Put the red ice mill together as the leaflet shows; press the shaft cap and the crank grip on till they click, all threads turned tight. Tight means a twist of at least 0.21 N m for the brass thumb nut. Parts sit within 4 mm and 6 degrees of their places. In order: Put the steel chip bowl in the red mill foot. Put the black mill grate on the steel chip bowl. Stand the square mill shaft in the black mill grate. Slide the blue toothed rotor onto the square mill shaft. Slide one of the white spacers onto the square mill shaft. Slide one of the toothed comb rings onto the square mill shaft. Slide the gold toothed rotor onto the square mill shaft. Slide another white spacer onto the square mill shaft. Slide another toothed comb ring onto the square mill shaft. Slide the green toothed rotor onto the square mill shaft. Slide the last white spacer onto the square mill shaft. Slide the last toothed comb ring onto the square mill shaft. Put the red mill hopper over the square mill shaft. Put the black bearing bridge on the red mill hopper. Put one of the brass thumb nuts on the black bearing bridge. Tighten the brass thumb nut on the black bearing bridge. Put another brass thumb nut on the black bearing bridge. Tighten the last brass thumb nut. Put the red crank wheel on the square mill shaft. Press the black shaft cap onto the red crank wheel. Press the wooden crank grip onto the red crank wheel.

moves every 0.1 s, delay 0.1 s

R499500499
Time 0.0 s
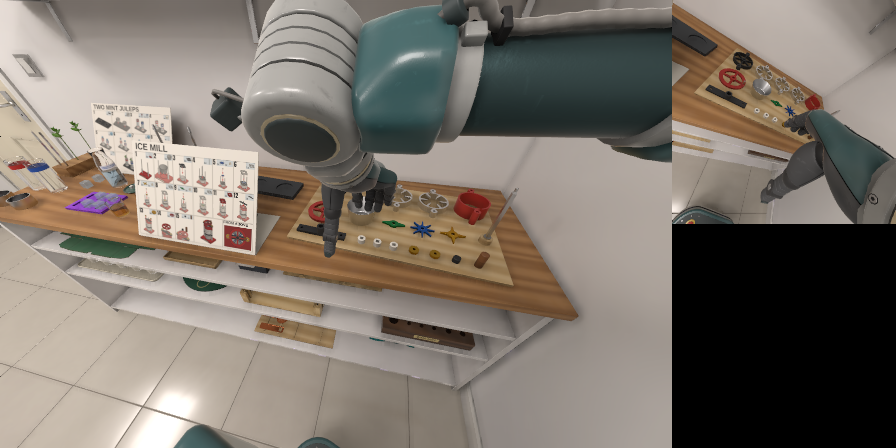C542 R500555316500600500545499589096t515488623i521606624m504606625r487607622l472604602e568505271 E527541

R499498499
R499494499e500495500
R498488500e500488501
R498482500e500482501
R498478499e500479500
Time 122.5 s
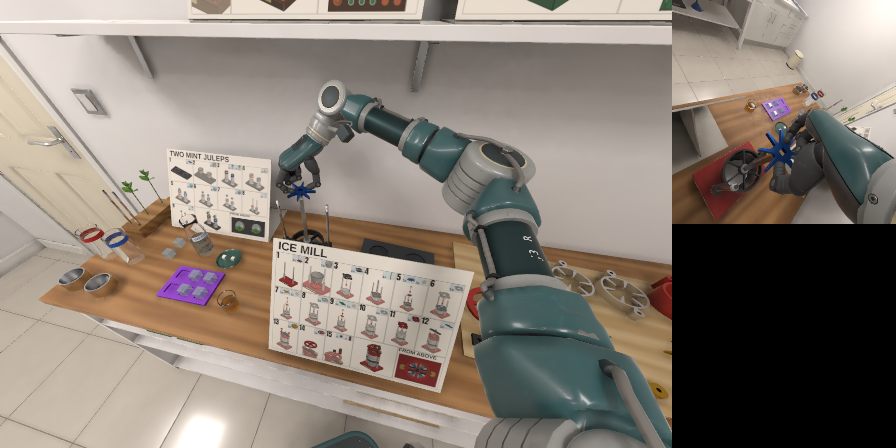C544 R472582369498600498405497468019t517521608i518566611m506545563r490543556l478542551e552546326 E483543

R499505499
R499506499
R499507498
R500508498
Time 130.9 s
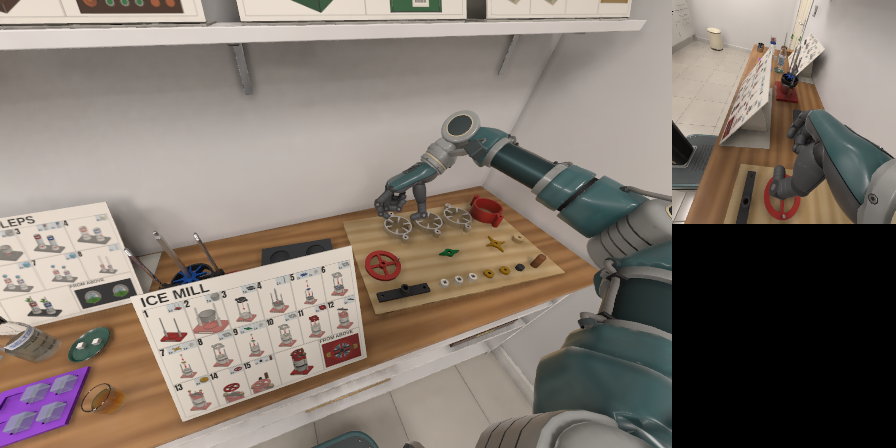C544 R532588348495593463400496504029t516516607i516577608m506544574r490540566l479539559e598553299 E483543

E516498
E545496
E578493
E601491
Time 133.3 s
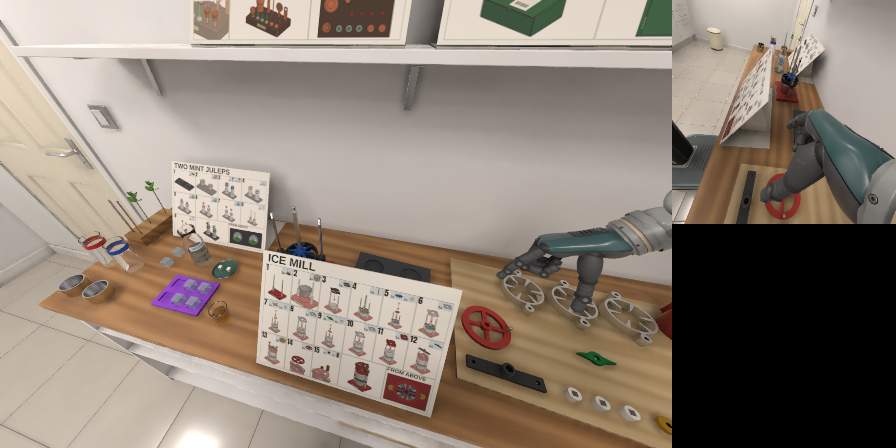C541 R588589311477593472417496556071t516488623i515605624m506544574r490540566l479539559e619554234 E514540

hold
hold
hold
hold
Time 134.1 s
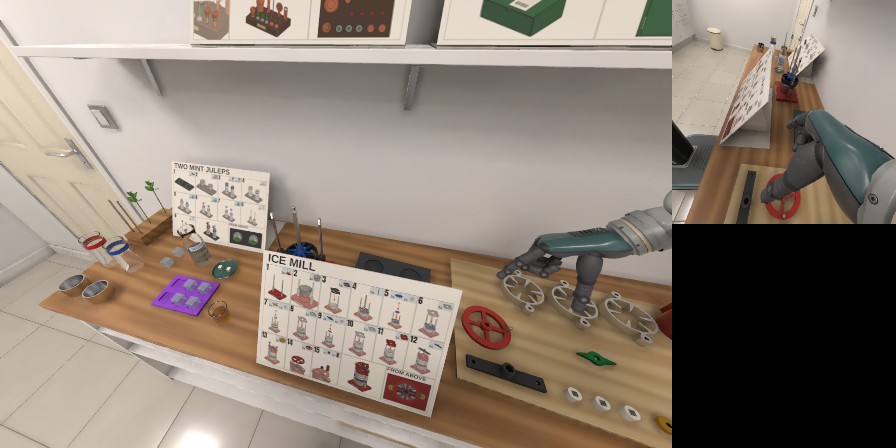C541 R588589311477593472417496556072t515488623i515605624m506544574r490540566l479539559e619554234 E514540

hold
hold
hold
hold
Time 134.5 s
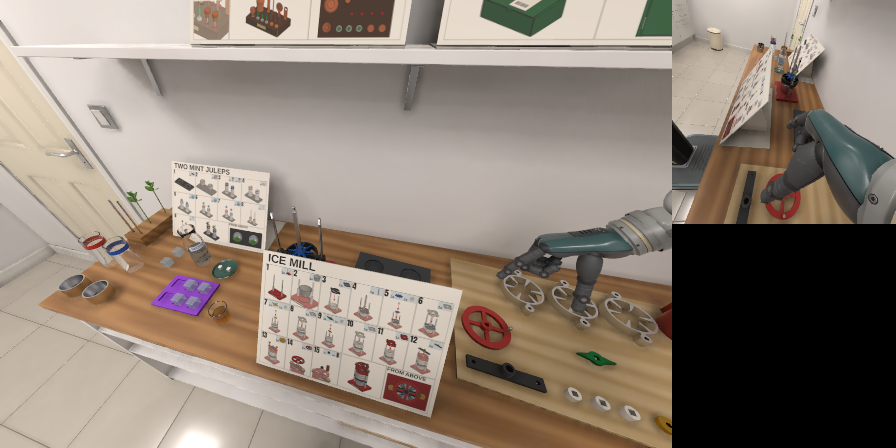C541 R588589311477593472417496556072t515488623i515605624m506544574r490540566l479539559e619554234 E514540

hold
hold
hold
R499489499t500506502i500495502
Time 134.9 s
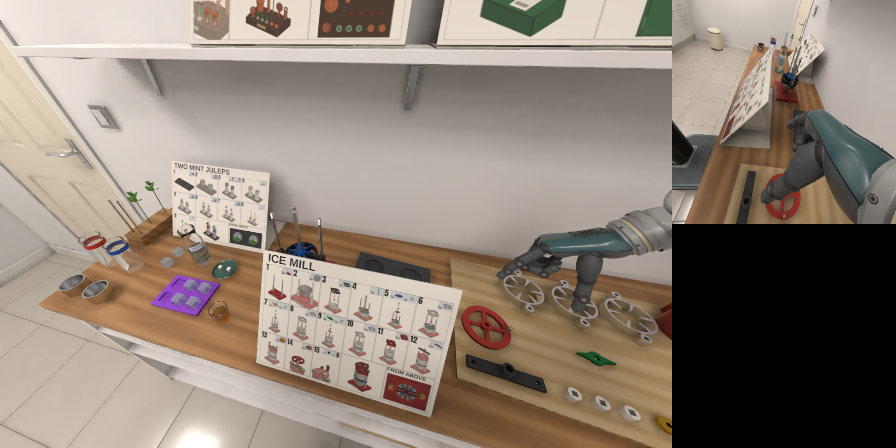C541 R588589311477593472417496556072t515488623i515605624m506544574r490540566l479539559e619554234 E514540

R501481497t500512502i500486502
R511489491t500515501i500483501
R523508484t500511500i500488500
R530527480t500508499i500491499
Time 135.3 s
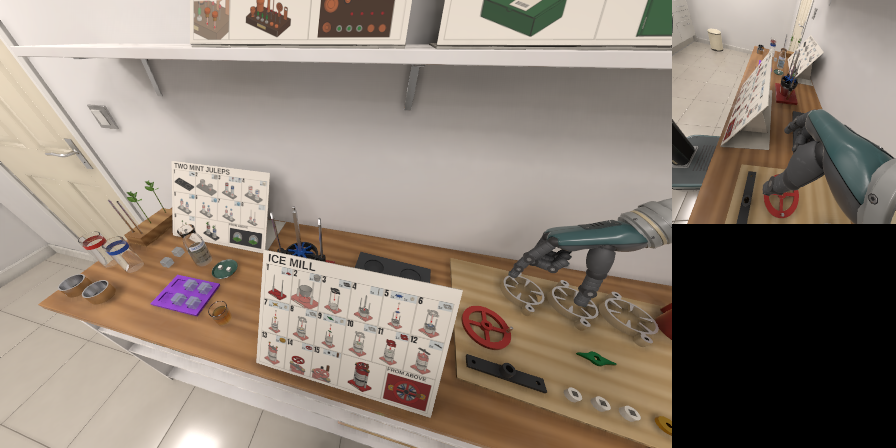C541 R590584310477593472417496556054t515499625i515592626m506544574r490540566l479539559e619553233 E514540

R530538479t500510500i500489500
R529543480t500513500i500488500
R528543480499499500500t500512500i500488500
R529543480t500510500i500495500
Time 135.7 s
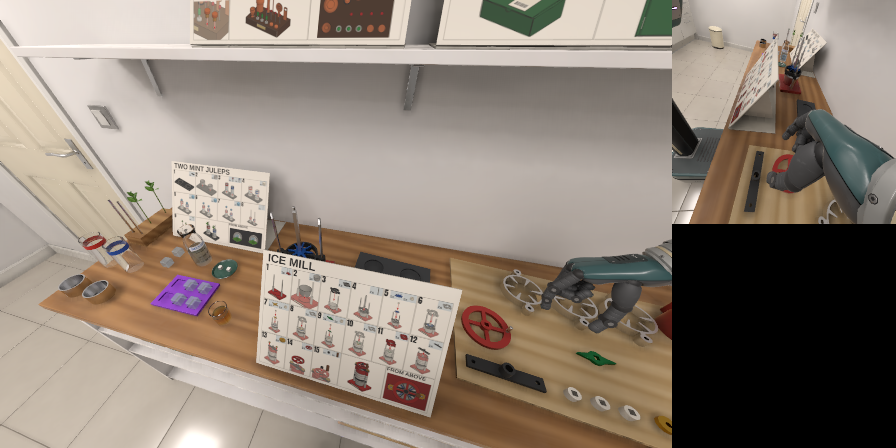C541 R603598302476593472417496556034t515512625i515578625m506544574r490540566l479539559e620557226 E514540

R529543480t500508500i500495500
R529543480t500501500i500496500m500500499
R529543480t500499500i499499500m500499500e500505503
R527543481t501501500i500499500
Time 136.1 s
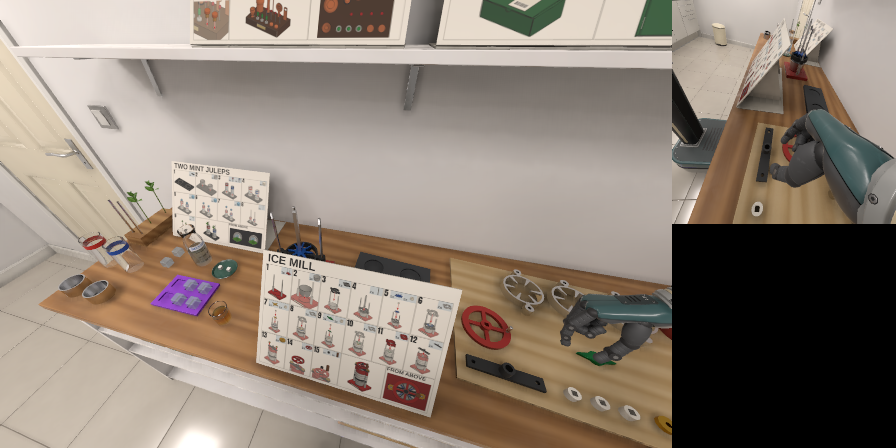C541 R616616294476593471417496555020t515522625i515571625m506544574r490540566l479539559e620560224 E514540

R524541483t500507499i500495499m500500499r500500499l500500499
R516540487t500502500i500499500m500501500r499500500l500500501
R510536491t500501500i500501500r500500501
R503530496m500500501r500500501l500500501
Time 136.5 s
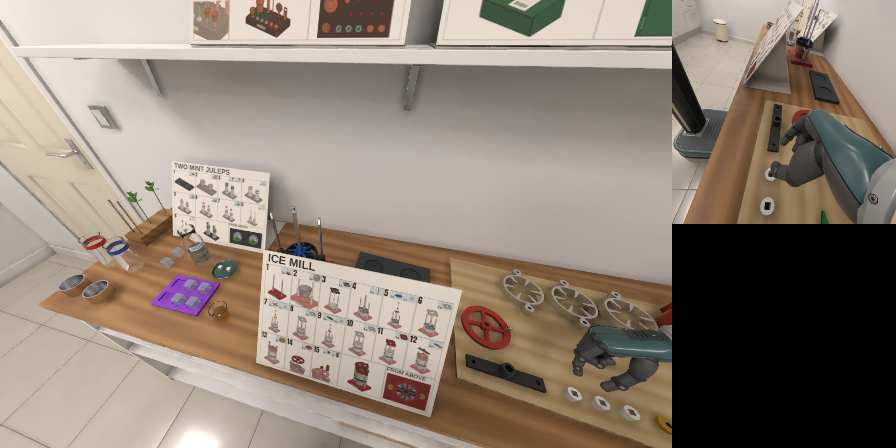C541 R626633288476593470417496555016t515525624i515568625m506543573r490540566l479539559e619564227 E514540

R500523498
R499513499
hold
hold
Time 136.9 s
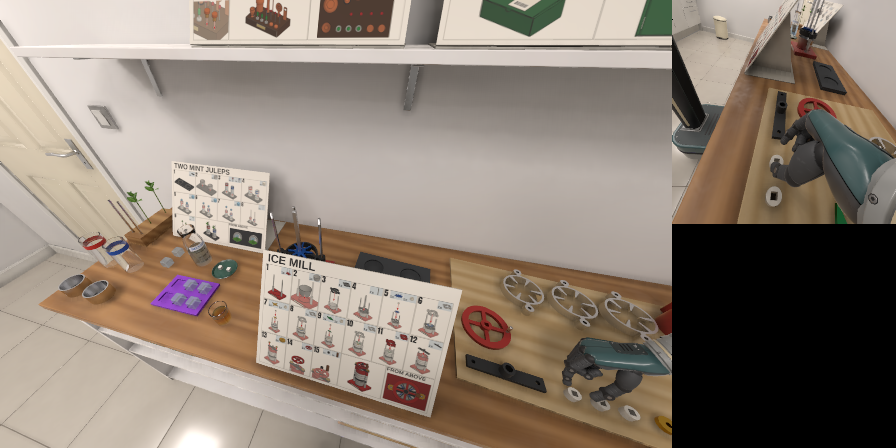C541 R627644287477593470417497555018t515524624i515570625m506544574r490540566l478539560e618568230 E514540

hold
hold
hold
hold
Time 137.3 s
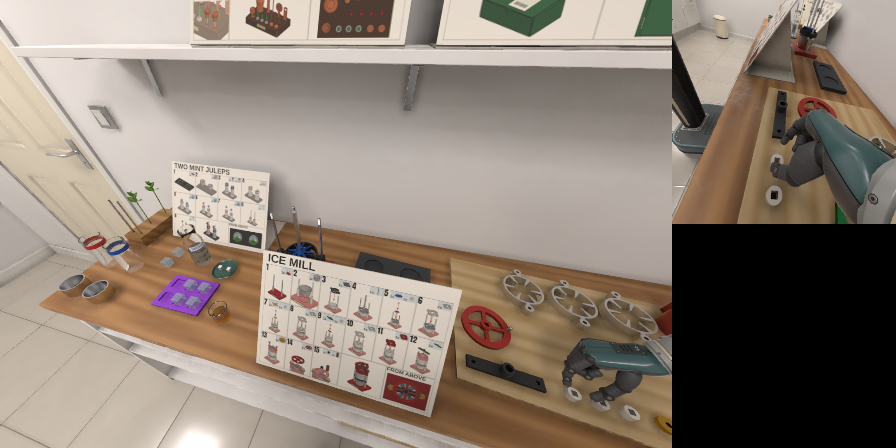C541 R627644287477593470417497555018t515524624i515570625m506544574r490540566l478539560e619568230 E514540

hold
hold
R498498500
hold
